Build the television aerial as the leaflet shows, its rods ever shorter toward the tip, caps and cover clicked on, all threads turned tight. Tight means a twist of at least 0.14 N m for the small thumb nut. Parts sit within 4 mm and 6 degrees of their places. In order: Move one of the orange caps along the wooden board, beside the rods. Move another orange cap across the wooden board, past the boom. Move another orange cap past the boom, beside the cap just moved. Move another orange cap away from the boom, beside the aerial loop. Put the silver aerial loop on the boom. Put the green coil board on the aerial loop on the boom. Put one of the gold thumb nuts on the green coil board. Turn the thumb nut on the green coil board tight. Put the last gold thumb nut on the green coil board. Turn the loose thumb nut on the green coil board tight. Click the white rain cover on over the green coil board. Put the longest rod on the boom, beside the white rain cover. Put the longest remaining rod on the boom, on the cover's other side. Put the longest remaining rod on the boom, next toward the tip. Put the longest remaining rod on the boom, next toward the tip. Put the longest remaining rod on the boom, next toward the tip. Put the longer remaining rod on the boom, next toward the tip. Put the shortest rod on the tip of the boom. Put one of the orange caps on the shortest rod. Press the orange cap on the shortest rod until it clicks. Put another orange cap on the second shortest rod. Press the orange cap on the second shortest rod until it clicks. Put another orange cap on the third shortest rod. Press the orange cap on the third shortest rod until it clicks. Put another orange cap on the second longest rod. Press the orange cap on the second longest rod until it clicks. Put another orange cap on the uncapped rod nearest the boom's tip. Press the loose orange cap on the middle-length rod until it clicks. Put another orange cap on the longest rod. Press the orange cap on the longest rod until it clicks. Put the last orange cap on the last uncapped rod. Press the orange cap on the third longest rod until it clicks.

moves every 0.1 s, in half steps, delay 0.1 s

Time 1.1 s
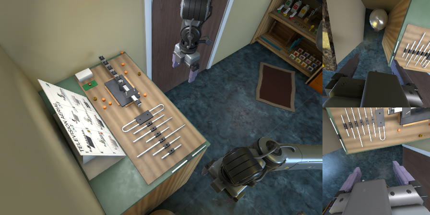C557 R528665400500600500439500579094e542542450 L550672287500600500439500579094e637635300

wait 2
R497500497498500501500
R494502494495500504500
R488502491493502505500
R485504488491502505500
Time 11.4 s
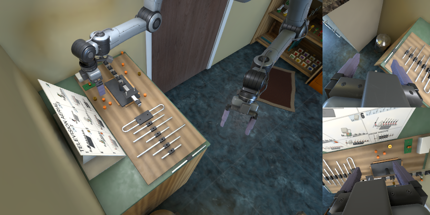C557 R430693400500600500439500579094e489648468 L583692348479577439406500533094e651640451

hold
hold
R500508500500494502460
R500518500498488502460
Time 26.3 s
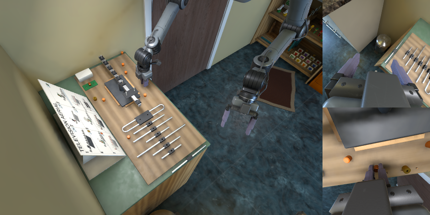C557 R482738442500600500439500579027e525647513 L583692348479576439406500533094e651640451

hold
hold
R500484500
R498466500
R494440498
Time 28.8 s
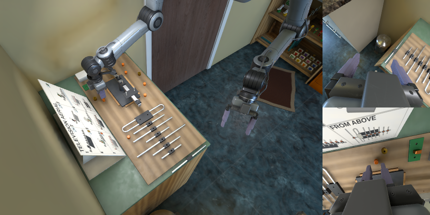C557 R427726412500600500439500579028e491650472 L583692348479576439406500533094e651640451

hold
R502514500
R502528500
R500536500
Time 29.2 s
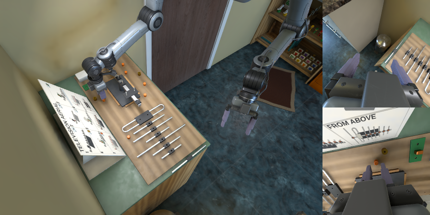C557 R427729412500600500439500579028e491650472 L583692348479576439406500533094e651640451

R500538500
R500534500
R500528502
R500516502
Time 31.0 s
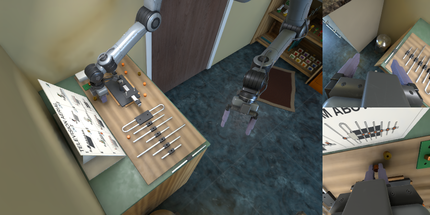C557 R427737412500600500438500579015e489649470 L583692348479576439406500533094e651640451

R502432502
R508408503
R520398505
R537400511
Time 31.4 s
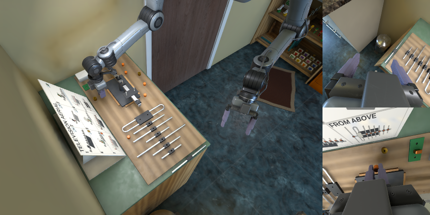C557 R428721412500600500438500579015e494651475 L583692348479577439406500533094e651640451

R561418520
R578438525
R594462530
R602482533
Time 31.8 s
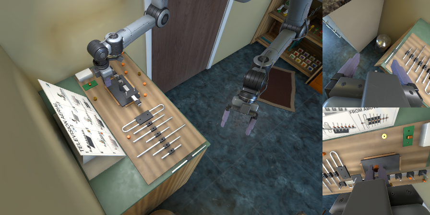C557 R442704417500600500438500579015e503653488 L583692348479577439406500533094e651640451

R606498535
R606508535
R604512533
R604516533
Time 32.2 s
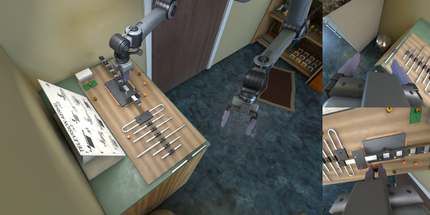C557 R466704425500600500438500579015e511651505 L583692348479577439406500533094e651640451

R602528533
R594540530
R582558526
R571576523
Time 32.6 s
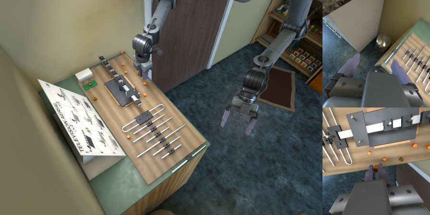C557 R485709431500600500438500579015e512648516 L583692348479577439406500533094e651640451

R551590515
R531594510
R516574503
R504548502
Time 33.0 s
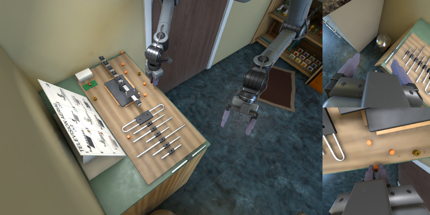C557 R497730435500600500438500579015e516647517 L583692348479576439406500533094e651640451

R498522500
hold
hold
hold
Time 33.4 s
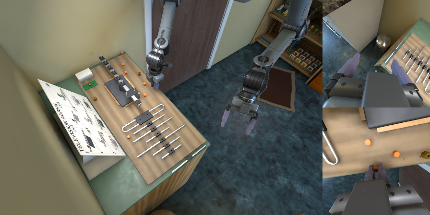C557 R497735435500600500438500579015e517647516 L583692348479576439406500533094e651640451

R500506500
R500514500
R500514500
R500512500
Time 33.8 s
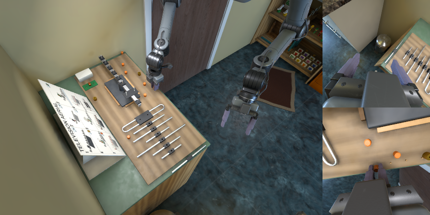C557 R497737435500600500438500579015e517647516 L583692348479576439406500533094e651640451

hold
hold
R500500500500500500513
hold
hold
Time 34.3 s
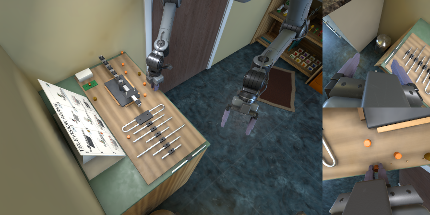C557 R497738435500600500438500579017e517647515 L583692348479576439406500533094e651640451

hold
hold
hold
R502486500
R500472498
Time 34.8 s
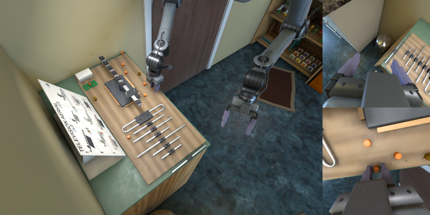C557 R497737435500600500438500579028e517647516 L583692348479576439406500533094e651640451

R489462489
R475458478
R459466461
R449476450
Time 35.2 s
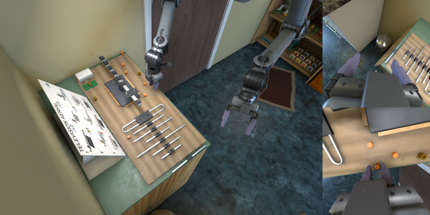C557 R494729431500600500438500579028e515648513 L583692348479576439406500533094e651640451

R457486457
R472494472
R487498489
hold
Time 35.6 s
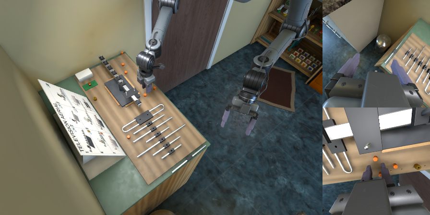C557 R486726423500600500438500579028e513650506 L583692348479576439406500533094e651640451

hold
R500514500
R500528500
R500536498
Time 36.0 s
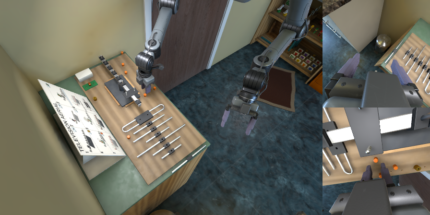C557 R485729423500600500438500579028e514651505 L583692348479576439406500533094e651640451

R498540498
R500536500
R500528502
R500516500
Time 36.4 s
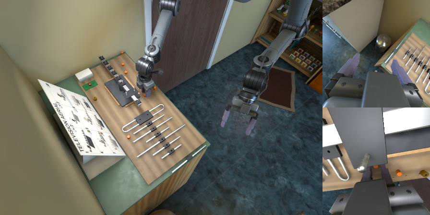C557 R485737423500600500438500579028e514651503 L583692348479576439406500533094e651640451

hold
hold
R500498500500502500472
R500500502
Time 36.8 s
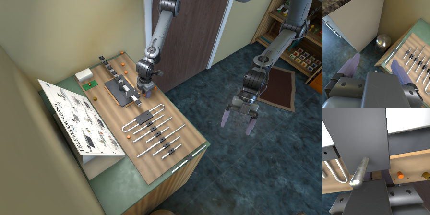C557 R485738423500600500439500579028e514651502 L583692348479576439406500533094e651640451

hold
R500502500
hold
hold
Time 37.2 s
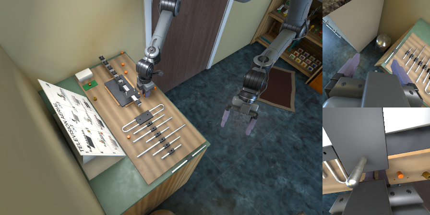C557 R485738423500600500439500579015e514651502 L583692348479576439406500533094e651640451

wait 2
R500488500
R504474498
R521468491
R539468483
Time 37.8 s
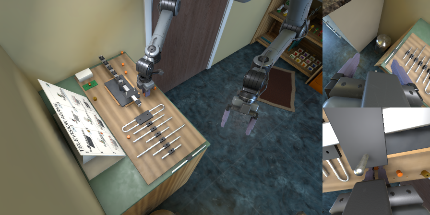C557 R486734423500600500439500579015e514651504 L583692348479576439406500533094e651640451

R564476474
R581486465
R589494462
R589500462
